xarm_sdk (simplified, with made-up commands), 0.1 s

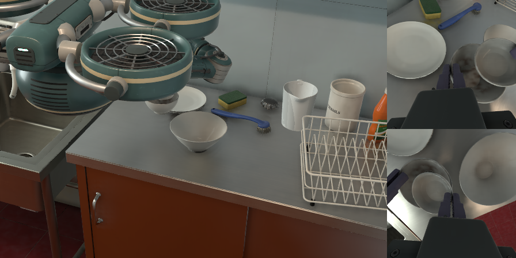R 314 -190 177, -2 -1 -100, -64 -77 2, 3. L 400 -117 129, 18 -71 -68, -83 -48 29, 5. Camera -1194 -598 1031, 82 18 -54, 23 -97 3
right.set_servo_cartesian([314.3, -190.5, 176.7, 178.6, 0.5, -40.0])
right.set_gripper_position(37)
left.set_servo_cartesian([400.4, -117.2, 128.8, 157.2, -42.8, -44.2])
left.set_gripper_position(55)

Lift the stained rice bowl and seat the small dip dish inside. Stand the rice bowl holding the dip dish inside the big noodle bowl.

right.set_servo_cartesian([320.1, -183.4, 159.2, 177.4, 0.3, -40.0])
right.set_gripper_position(0)
left.set_servo_cartesian([400.8, -116.8, 129.8, 156.9, -42.8, -44.0])
left.set_gripper_position(1)
